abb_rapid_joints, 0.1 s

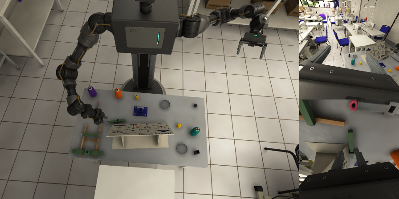R joints 35 40 -48 78 -70 -12 -3, 480 -267 76, 2 46 -89, -95 -27 -16, 34. L joints 119 138 -69 118 -66 42 -116, 223 594 578, 92 -32 -24, -37 -91 -19, 110. Torso joints 843. Base. Camera 871 -4 1388, -40 4 -92, -1 100 5
T_ROB_R: MoveAbsJ [35.4,40.2,-48.5,78.2,-69.9,-11.6,-2.8], vmax, fine, tool0;
T_ROB_R: g_MoveTo 34.0;
T_ROB_L: MoveAbsJ [119.0,138.5,-68.6,117.7,-66.3,41.6,-116.5], vmax, fine, tool0;
T_ROB_L: g_MoveTo 110.0;
Set_torso [842.9];
Set_base [0.0,0.0,0.0];

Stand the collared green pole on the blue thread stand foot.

T_ROB_R: MoveAbsJ [37.4,37.3,-49.2,71.2,-73.1,-10.9,2.7], vmax, fine, tool0;
T_ROB_L: MoveAbsJ [119.0,138.5,-68.6,117.6,-66.3,41.7,-116.5], vmax, fine, tool0;
